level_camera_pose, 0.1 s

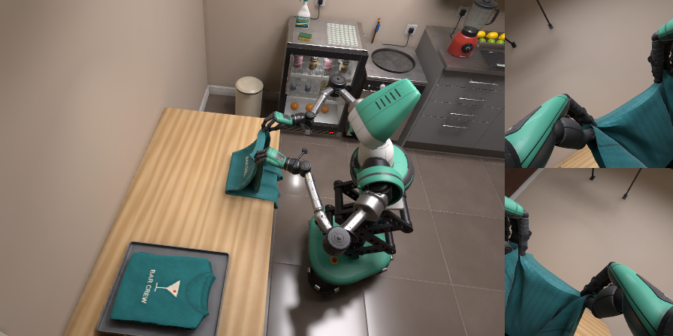R 117 1114 1230, -77 63 -13, -63 -78 -3, 0, tips 12 40 124, 22 51 126, 3 54 126, -12 47 122, -28 49 109. L 86 1120 1048, -69 64 33, 61 76 -20, 0, tips 14 -39 125, 21 -53 126, 3 -54 126, -12 -48 122, -28 -50 110. Base. Camera 1364, 4 75 66, 100 -5 0
R529779558423563487437422497000t500500500i500500500m500500500r500500500l500500500 L521780512431564533561576480000t500500500i500500500m500500500r500500500l500500500 B500500500

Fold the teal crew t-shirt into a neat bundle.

R531778557421561487439421497000t508535480i496478489m502487493 L523779512429562534559578481000t506462480i498522489m501511494r500501500
